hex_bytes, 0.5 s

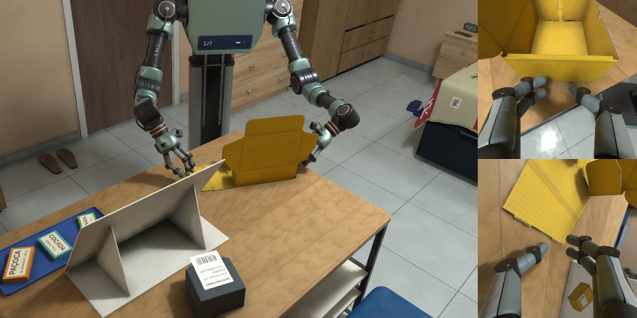R -121 909 1262, 56 77 -32, 66 -64 -38, 26, tips 0 -22 145, 12 21 146, -12 21 147. L 277 915 1401, -72 64 -26, -31 3 95, 34, tips 0 26 146, 12 -25 146, -12 -25 147. Base. Camera 955, 4 56 83, 100 -7 0

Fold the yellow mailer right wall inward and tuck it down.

800800800800800800CA8800800800800800800800800800800800800800800800000800B9772F80046775980046975A800800800
